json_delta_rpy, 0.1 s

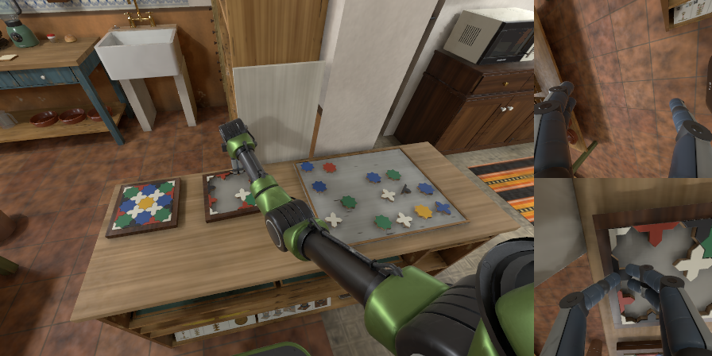R 773 -34 852, -2 -1 -100, -100 -3 2, 8, tips 0 -12 145, 12 12 147, -12 13 146. L 166 492 650, 13 42 -90, -27 -85 -44, 126, tips 0 75 145, 12 -74 147, -12 -74 146. Base. Head -12 47. Camera 111 -16 1499, 66 -14 -73, -21 -98 0

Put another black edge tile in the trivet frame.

{"right": {"position": {"x": 1.0, "y": 0.4, "z": -2.3}, "grip": 0.00}}
